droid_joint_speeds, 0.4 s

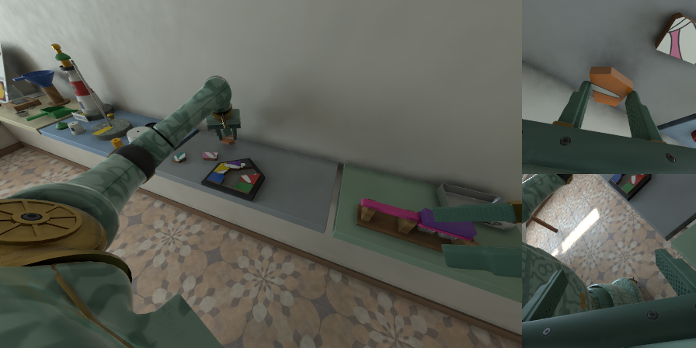R joints 72 32 -31 116 -106 106 -32, 434 -53 229, -19 80 -57, 92 -6 -39, 110. L joints 60 54 -23 79 81 -116 -98, 605 541 50, 28 25 -93, -67 75 0, 44. Torso joints 198. Camera 196 52 436, 57 46 -68, 62 -78 0

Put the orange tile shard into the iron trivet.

[0.00, 0.00, 0.00, 0.00, 0.00, 0.00, 0.00, 0.00, 0.28, 0.25, -0.79, 0.75, 1.07, -1.09, 2.96, 0.64, 0.001]
